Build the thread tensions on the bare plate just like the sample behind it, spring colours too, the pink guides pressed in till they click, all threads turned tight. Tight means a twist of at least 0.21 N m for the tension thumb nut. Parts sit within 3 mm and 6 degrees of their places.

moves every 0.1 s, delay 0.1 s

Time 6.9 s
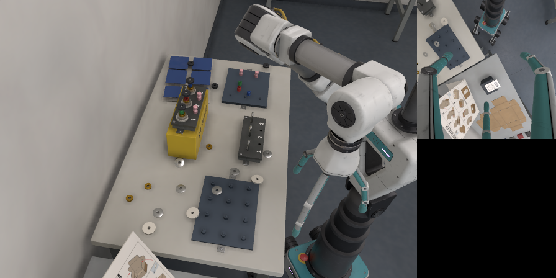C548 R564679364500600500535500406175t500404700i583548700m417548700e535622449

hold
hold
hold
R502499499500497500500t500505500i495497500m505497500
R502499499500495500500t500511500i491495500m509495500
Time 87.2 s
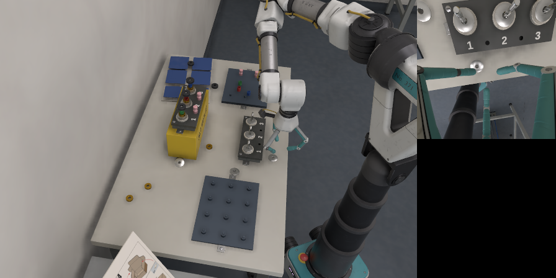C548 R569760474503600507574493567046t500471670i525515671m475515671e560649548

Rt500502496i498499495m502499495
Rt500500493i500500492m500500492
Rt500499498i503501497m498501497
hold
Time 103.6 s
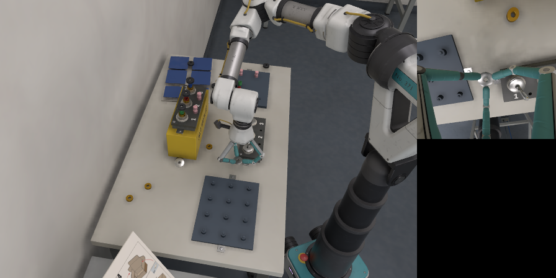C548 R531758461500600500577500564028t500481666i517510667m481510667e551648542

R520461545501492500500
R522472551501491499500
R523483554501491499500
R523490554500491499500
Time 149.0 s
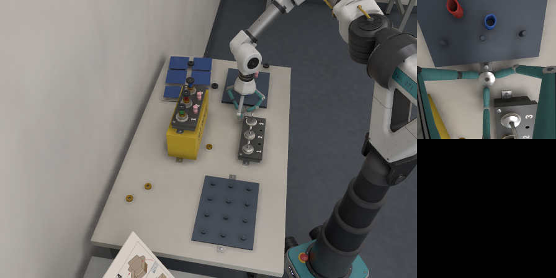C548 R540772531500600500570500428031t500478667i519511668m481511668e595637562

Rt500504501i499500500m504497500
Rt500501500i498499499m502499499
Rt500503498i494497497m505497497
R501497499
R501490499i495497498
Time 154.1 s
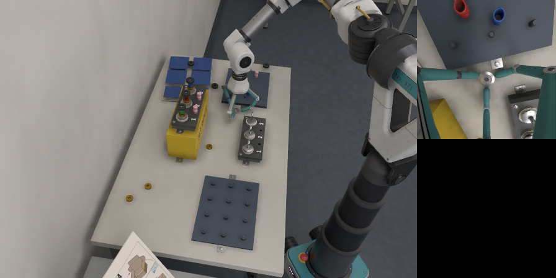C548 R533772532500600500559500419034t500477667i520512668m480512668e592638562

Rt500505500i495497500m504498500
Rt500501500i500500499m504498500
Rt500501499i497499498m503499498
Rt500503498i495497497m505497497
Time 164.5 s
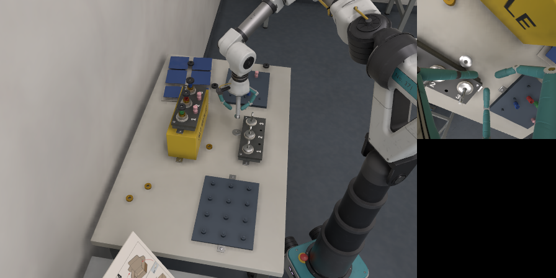C548 R532758516501600508504492600047t500470671i525515671m475515671e587637561

Rt500482530i513507530m487507530
Rt500488523i509505522m491505522
Rt500490509i513508511m487507511
Rt500489502i512507503m488507503
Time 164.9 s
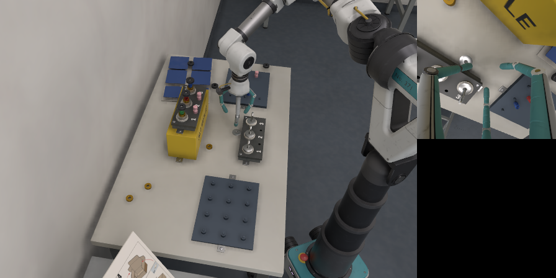C548 R532758516501600508504492600079t500454698i540523698m460523698e587637561

Rt500490501
hold
Ri501500500
hold
R502502498
R504508496
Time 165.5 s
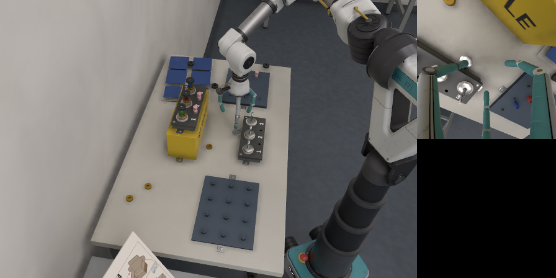C548 R532758516501600508504492600100t500444699i549528699m451528699e587637561

R505512495
R504513496
R503510497
hold
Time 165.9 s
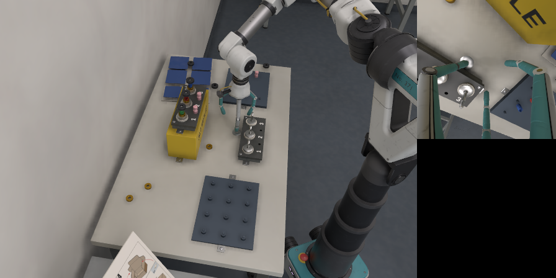C548 R533762515501600508504492600100t500444699i549528699m451528699e585638560

R498502501
R493501507
R487501512t500498501
R484501514
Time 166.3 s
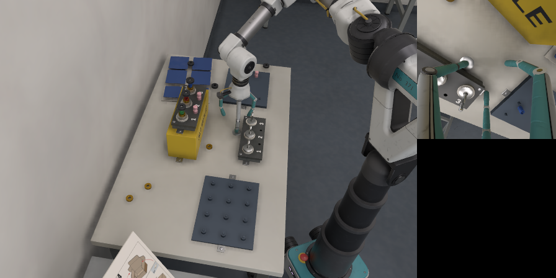C548 R531762516501600507504493600101t500443699i549528699m451528699e585638560

R486500513
R491499509
R496497503t500502500
R499492497
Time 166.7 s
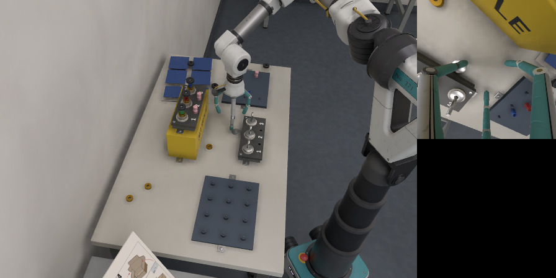C548 R527762520501600507504493600101t500443700i549528699m451528699e584638560

R500489491
R500489484
R501491483
R501494487
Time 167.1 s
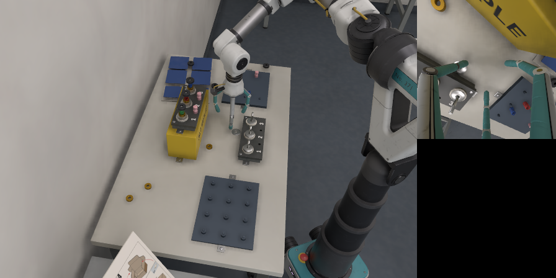C548 R527760516501600507504492600101t500443700i549528699m451528699e583638560

hold
hold
hold
Rt500502500i497499500m503499500
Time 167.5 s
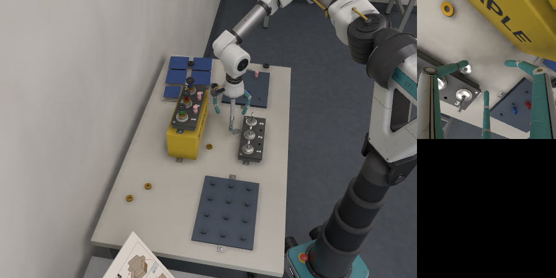C548 R527759515501600508504492600100t500444700i549528699m451528699e583639559

Rt500508500i493496500m507496500
Rt500512500i489494500m510494500
Rt500512498i490494497m510494497
Rt500512485i490494485m510494486
Rt500512474i490494474m510494476
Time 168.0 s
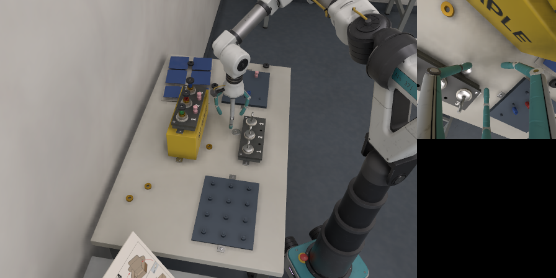C548 R527759515501600508504492600067t500460695i534520694m465520694e583639559

Rt500511472i490494473m510494473
Rt500507488i495497491m505497490
Rt500505498i494497497m506496497
Rt500500498i500500497m500500497
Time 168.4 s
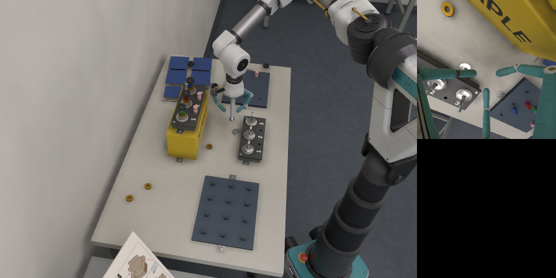C548 R527759515501600508504492600044t500472671i524514673m475514673e583639559

Rt500501496i500500495m501500494
Rt500501497i501500497m499501496
Rt500504498i496498498m504498498
Rt500510496i488493495m512493495
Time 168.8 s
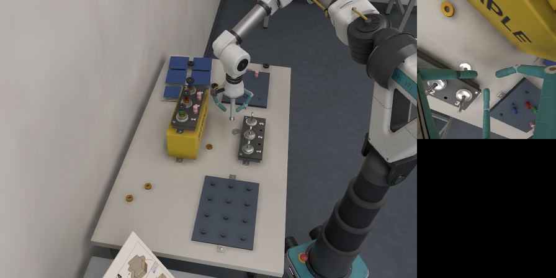C548 R527759515501600508504492600042t500473667i524514668m476514667e583639559

R501498498500498500500t500501500i499500500m501499500
R501495493499490500500t500497502
R501492486497480499500
R501496480495470499500i503501501
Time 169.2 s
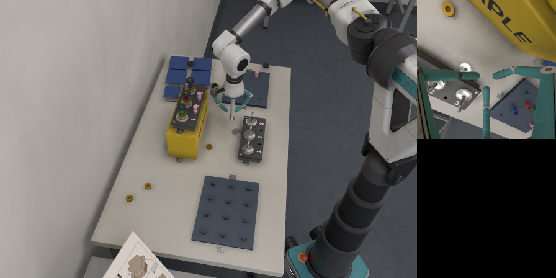C548 R527759514501600507499493600036t500475667i521512667m479512667e583639559

R501503477494465499500
R502514480495470499500
R501521486496479500500
R502518493498489500500
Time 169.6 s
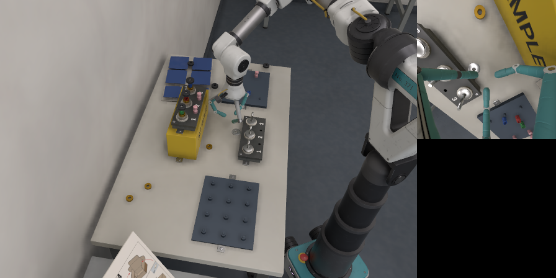C548 R527760507500600502466499594039t500474668i523513667m478512667e580640558

hold
hold
R501500499
hold
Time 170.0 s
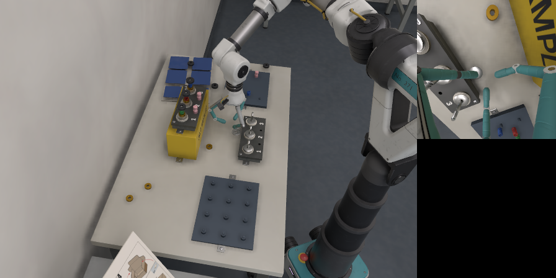C548 R527764506500600500460500591039t500474668i523513667m478512667e579641558

R501499499
R501492497499500501500m499501500
R500481493499500502500
R497474482498502505500
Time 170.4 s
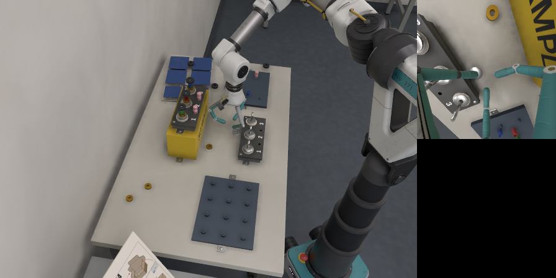C548 R527763506500600500460500591039t500474668i523513667m478513667e579640558

R492474467497504508500
R490482457496505510500
R489491455496505510500
R492498464496504509500
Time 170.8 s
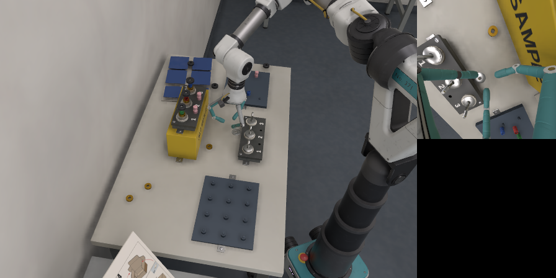C548 R523756496492600497463500593039t500474668i523513667m477513667e578640558

R495500478
R499500489
hold
hold
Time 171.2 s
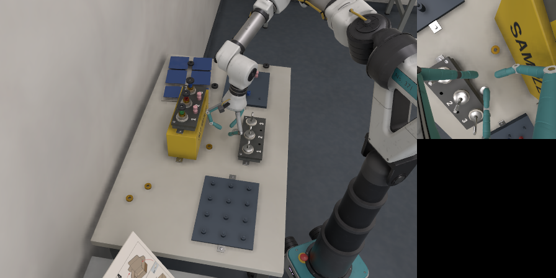C548 R521757489485599495466500594039t500474668i523513667m477513667e576642557

hold
Rt500497500i502502500m498501500
Rt500491511i507504511m493504511
Rt500487526i512507526m488506526
Rt500484528i512507529m488507529
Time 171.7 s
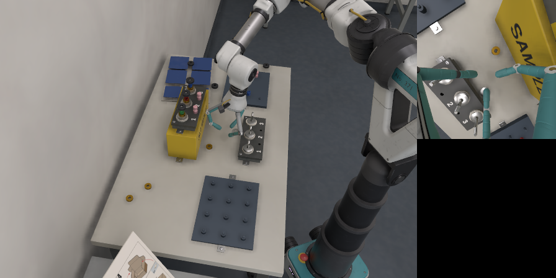C548 R521757489485599494466500594053t500467676i528516675m472516675e576642557

Rt500489516i508505516m492505516
Rt500485506i513507507m487508507
Rt500483502i516509502m484509502
Rt500481501i518510501m482510501
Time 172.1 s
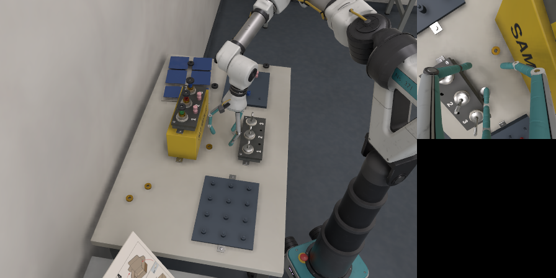C548 R521757489485599494466500594099t500444699i548528700m452528699e576642557

Rt500487500i511507500m489506500
Rt500494500
hold
hold
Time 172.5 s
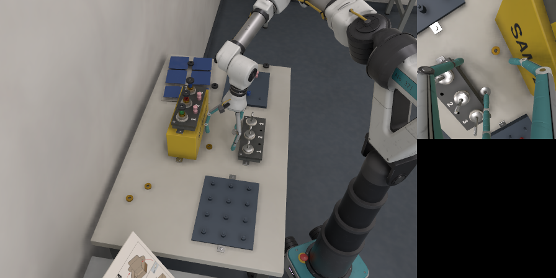C548 R521757489485599494466500594124t500431700i559534700m441534699e576642557

Ri501500500
R501505499
R501511499
R502514500
R502512500
R502508499
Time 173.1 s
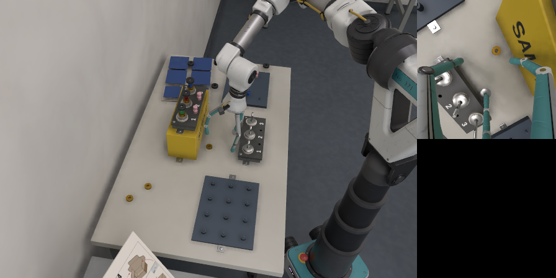C548 R521760489485599494466500594124t500431700i559534700m441534699e574643556

hold
R501502499m499500501
hold
Rm498500501
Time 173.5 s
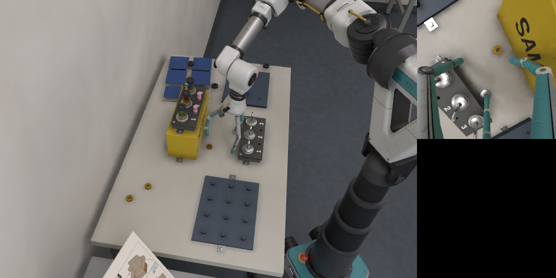C548 R521761489486599495466499594124t500431700i559534700m441535699e573643556

hold
Rt500506500i495497500m505496501
Rt500511500i490495500m511493501
Rt500512500i490494500
Rt500512500i490494500m511493501
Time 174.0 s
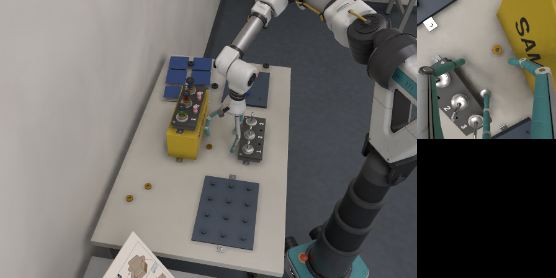C548 R521761489486599496466499594106t500442700i551529700m447531699e573643556

Rt500512500i490494500m500499500
Rt500503500i495497500m506496500
Rt500501500i495497500m509494501
Rt500506499i491495499m515491500
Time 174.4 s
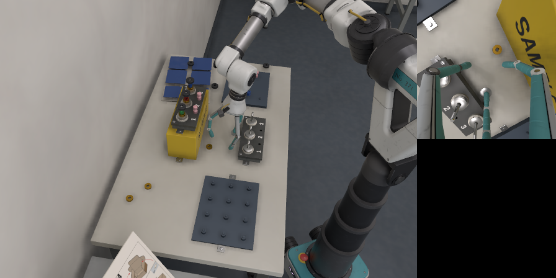C548 R521761489486599495466499594092t500450700i543525700m450530699e573643556

Rt500508499
Rt500509499i492495499m510493499
R500499502t500497501i505503501m498500501
R499500507m496502501
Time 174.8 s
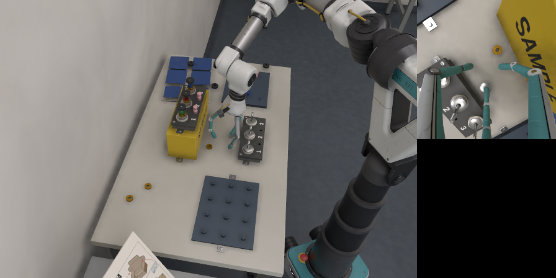C548 R521762489485599495466500594069t500458699i534519699m464520699e574643556

R497501512m495503501
R496503515t500499500m495504501
R496503513m495505501
R497501509m494506501
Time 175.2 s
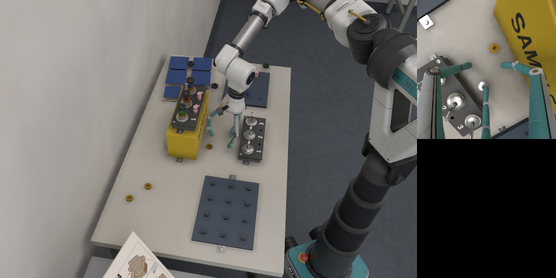C548 R519762493485599495466500594077t500454700i540523700m463519699e575642557

R500498506m493508502
R503495505
R507492508m493507501
R511491511
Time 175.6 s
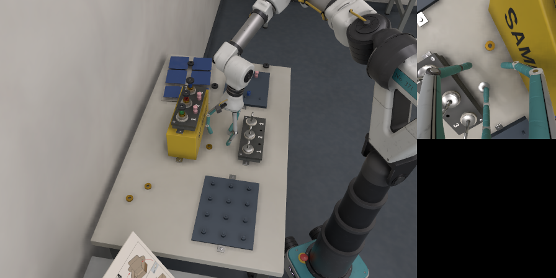C548 R519761495486599495466500594082t500454700i540523700m458525700e577641557

R512492511m501499500
R509494508m504497500
Rm504496500
Re505504501
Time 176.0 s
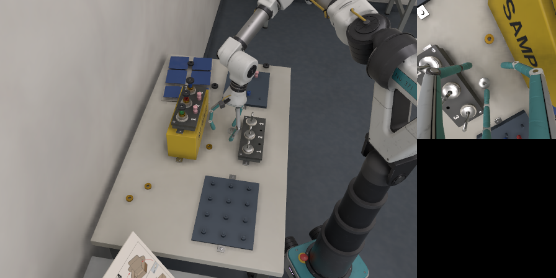C548 R522759498485599494466500594082t500454700i540523700m458525700e581639559

Rm501499499
hold
hold
hold
